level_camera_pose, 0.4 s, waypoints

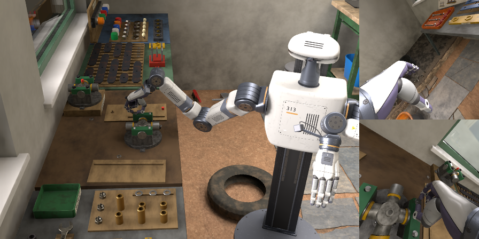R -203 984 1648, 0 100 -3, -98 0 21, 6, tips 18 33 106, 18 63 108, 6 45 63, -10 43 56, -22 42 51. L 442 865 975, 0 100 0, 32 0 95, 96, tips 15 12 123, 21 -106 124, 4 -106 125, -13 -107 122, -28 -104 102. Base. Camera 1085, 0 52 85, 100 -1 0
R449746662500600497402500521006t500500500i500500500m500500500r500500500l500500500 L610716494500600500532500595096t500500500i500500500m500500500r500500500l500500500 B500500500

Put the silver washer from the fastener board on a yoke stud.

R449747662500600497402500521000t501507497i501495498
